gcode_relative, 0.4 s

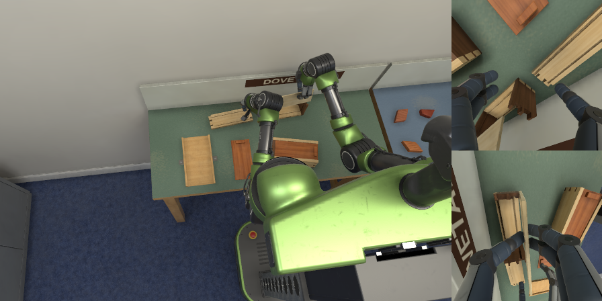R 615 -60 1030, -20 1 -98, -97 -11 20, 0, tips 0 -10 145, 12 6 145, -12 6 146. L 574 140 955, 5 -10 -99, 74 68 -3, 83, tips 0 51 146, 12 -49 147, -12 -49 147. Base. Camera -72 389 2256, 36 -8 -93, -13 -99 3

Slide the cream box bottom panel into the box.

T1 G91 G1 X2.3 Y4.4 Z-12.3 A-0.7 B-0.5 C0.4 S0.0
T2 G91 G1 X35.2 Y26.9 Z-29.7 A3.9 B1.8 C-23.0 S83.4
